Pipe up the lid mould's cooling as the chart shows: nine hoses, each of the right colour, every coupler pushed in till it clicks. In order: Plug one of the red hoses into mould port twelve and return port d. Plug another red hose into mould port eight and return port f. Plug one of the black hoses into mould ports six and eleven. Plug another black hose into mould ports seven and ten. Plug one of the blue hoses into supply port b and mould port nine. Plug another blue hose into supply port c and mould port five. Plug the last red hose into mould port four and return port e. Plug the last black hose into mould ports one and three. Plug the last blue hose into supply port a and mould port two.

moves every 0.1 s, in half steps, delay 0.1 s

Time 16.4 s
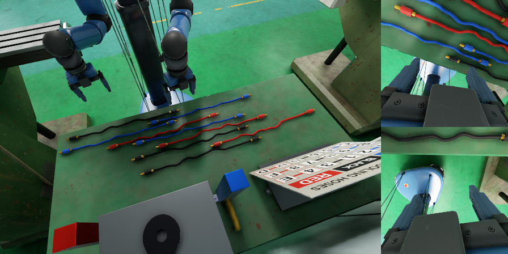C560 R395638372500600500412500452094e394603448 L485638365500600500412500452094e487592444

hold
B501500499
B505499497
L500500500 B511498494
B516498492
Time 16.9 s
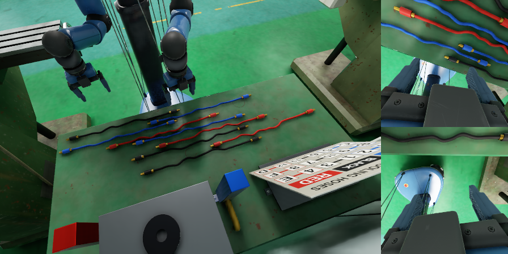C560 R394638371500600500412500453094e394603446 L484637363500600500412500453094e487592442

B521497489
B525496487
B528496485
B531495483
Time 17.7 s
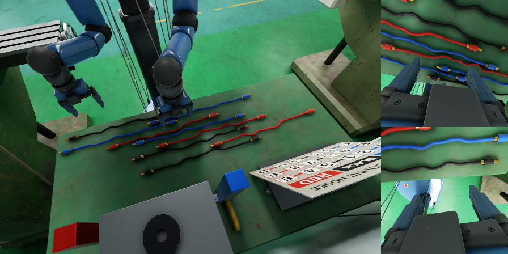C560 R392638349500600500408500462094e399603425 L481638332500600500408500462094e492592411

B536494480
B535494481
B533495482
B530495483
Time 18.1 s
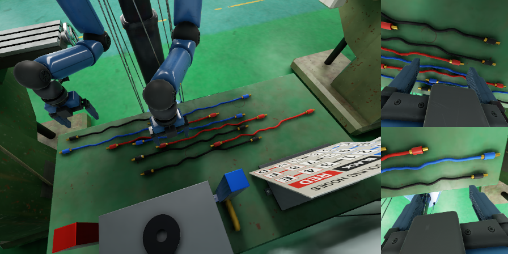C560 R389638336500600500405500467094e401603411 L477638314500600500405500467094e492592392

B527496485
B523497488
B519497490
B514498492
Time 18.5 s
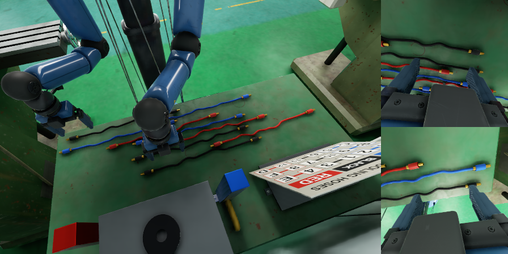C560 R387638328500600500404500471094e402603403 L474638303500600500404500471094e492592380

B509499495
hold
hold
hold
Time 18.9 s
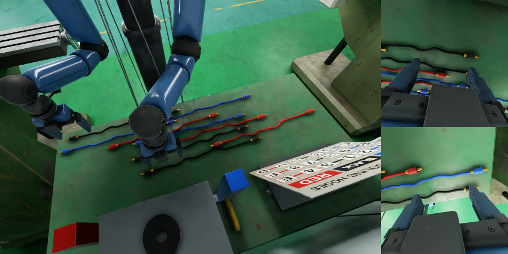C560 R386638326500600500404500472094e402603401 L473638300500600500404500472094e492592377

hold
hold
hold
R503502498498506501460 L506502505499494498460
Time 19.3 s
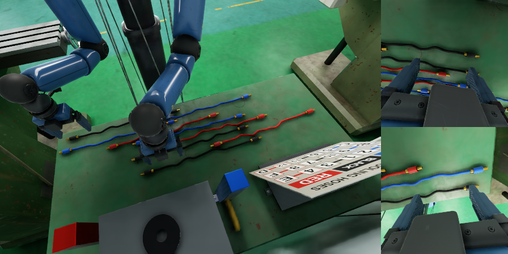C560 R387638326500600500404500472094e402603401 L473638300500600500404500472094e492592377

R507504500497512502460 L513504515498488497460
R513506501492518503460 L522508529497480492460
R516510499491526504460 L529510539496472491500
R518512498489530505463 L532512543493468490460
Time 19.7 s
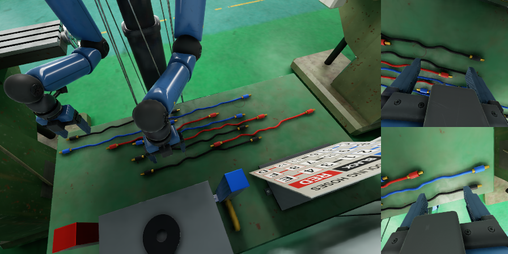C560 R389640326497600496401497486059e402603404 L478640306505600498409504458076e494595384

R519514496487532506500 L535514544494466487460
R521514495487534506500 L536514546494466487472
R519514496489532505500 L536514546495466489500
R518512498489532505500 L536514546495464489500
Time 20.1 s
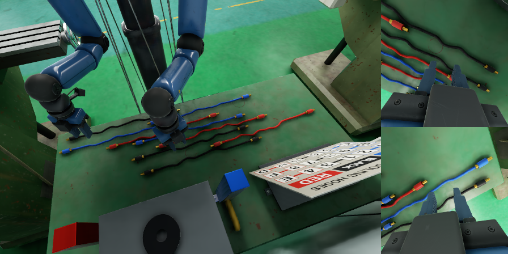C560 R393643325490599488401492512036e400602410 L486643316514599496424508435033e497600395

R519512499489534505500 L536514546494464487500
R521512498489532505500 L536514546494466487500
R519512496487532506500 L536514546495466489500
R518512498487534506500 L536514546495466489500
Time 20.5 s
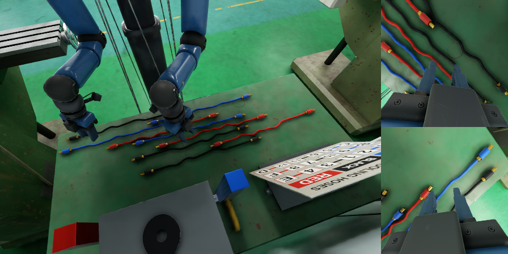C560 R398646324482597483408489537036e397601412 L494646326524597496445510417033e499602405

R519514499489534505500 L536512546494464487500
R519514499489532505500 L537512547494464487500
R519512496489532505500 L535514548495466489500
R521512498489532505500 L535514548495466489500
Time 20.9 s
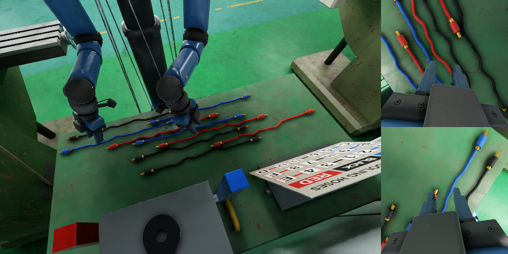C560 R402649324473594480421490561036e393601411 L502649337533594500471510405033e502604414

R519512499487532506500 L534512547495466489500
R519512499486534505500 L534512547495466489500
R519512499488534503500 L534514547494464487500
R519512499489532505500 L534514547495464486500
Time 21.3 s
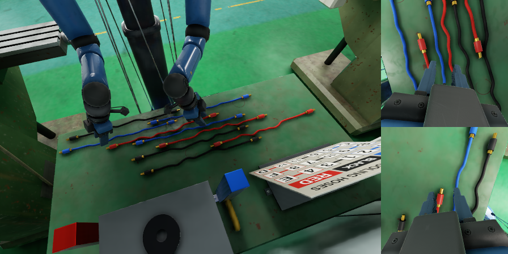C560 R406652324463591480440494579036e392602407 L510652347541591506499507400033e504604422

R519512499489532505500 L534512547497466488500
R517512500491532504500 L533512548495468489500
R517512500491530504500 L529510543495470489500
R513508501493522505500 L523506533497476492500
